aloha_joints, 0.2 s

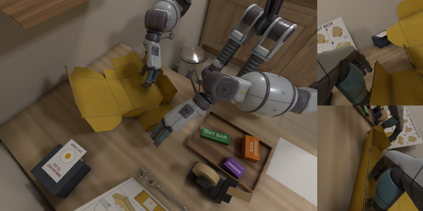R joints 34 27 -30 116 30 -64 -37, 635 -65 803, 44 -13 -89, 36 93 5, 59, tips 17 20 153, 27 97 153, 6 101 154. L joints 33 34 -26 112 2 -60 55, 722 221 820, 34 -12 -93, -92 -22 -31, 62, tips 21 -16 153, 30 -99 154, 6 -99 154. Torso joints 488. Base. Camera 874 419 1381, -30 -46 -84, -84 55 0
[0.579, 0.599, -0.449, 1.956, 0.030, -1.041, 0.960, 0.52, 0.021, -0.016, 0.153, 0.030, -0.099, 0.154, 0.006, -0.099, 0.154, 0.599, 0.468, -0.531, 2.027, 0.532, -1.113, -0.647, 0.49, 0.017, 0.020, 0.153, 0.027, 0.097, 0.153, 0.006, 0.101, 0.154, 0.488, 0.000, 0.000, 0.000]

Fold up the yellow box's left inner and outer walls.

[0.583, 0.533, -0.461, 1.949, -0.061, -1.108, 1.008, 0.53, 0.021, -0.017, 0.153, 0.030, -0.099, 0.154, 0.006, -0.099, 0.154, 0.605, 0.462, -0.545, 1.984, 0.523, -1.115, -0.659, 0.54, 0.021, 0.016, 0.153, 0.029, 0.100, 0.155, 0.006, 0.100, 0.154, 0.487, 0.000, 0.000, 0.000]
